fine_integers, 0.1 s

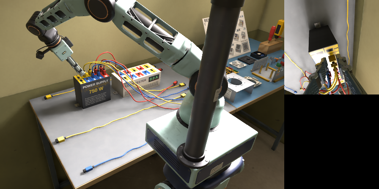R 594 187 183, 12 -50 -86, 99 5 11, 27. Base. Camera -370 523 717, 67 -49 -55, -56 -82 4
59362,18665,18330,18641,18959,-3845,2712,0,0,0

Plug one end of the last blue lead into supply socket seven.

58363,20443,19730,18842,19301,-3476,3014,16,-2,-3
